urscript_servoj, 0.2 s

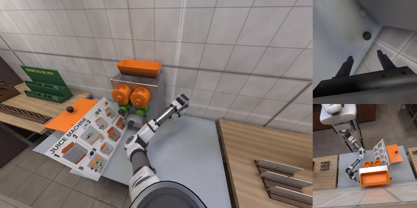R joints -44 56 68 98 -36 -94 11, 861 9 126, 45 9 -89, 64 67 39, 71. Torso joints 674. Base. Camera 252 21 714, 74 19 -65, 24 -97 0
servoj([-0.7660, 0.9840, 1.1948, 1.7086, -0.6222, -1.6476, 0.1923])
rq_move(90)
set_torso([0.674])
set_base([0.000, 0.000, 0.0000])

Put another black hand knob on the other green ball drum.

servoj([-0.7060, 0.9565, 1.1197, 1.6091, -0.6026, -1.6749, 0.0107])
